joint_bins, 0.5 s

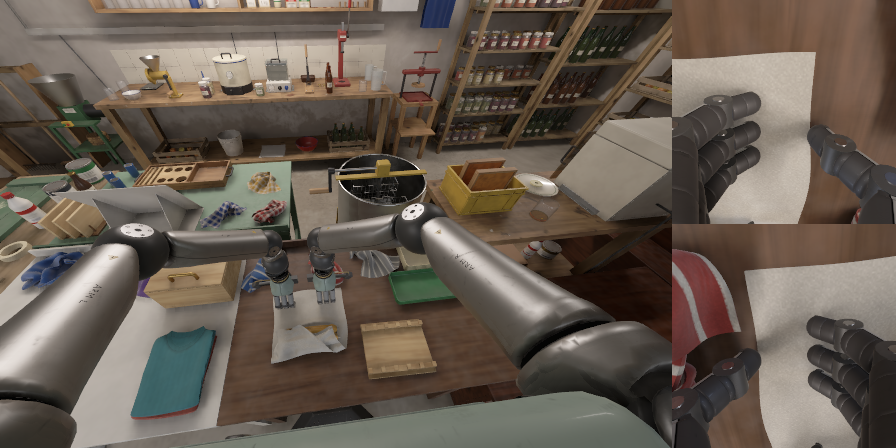R joints 75 -1 -123 61 -55 0 -24, 533 -13 24, 1 -1 -100, -100 -1 -1, 34, tips 0 -26 145, 23 25 147, 0 25 147, -23 25 147. L joints 76 17 -120 72 -53 -3 -32, 532 131 22, 0 0 -100, 100 0 0, 34, tips 0 27 145, 23 -25 146, 0 -25 146, -23 -25 146. Torso joints 890. Base. Camera 136 -8 817, 68 -8 -73, -11 -99 0

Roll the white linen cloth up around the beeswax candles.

127 125 124 124 131 131 128 68 128 128 128 128 128 128 128 128 128 128 128 128 126 127 127 126 130 127 127 69 128 128 128 128 128 128 128 128 128 128 128 128 128 128 128 128
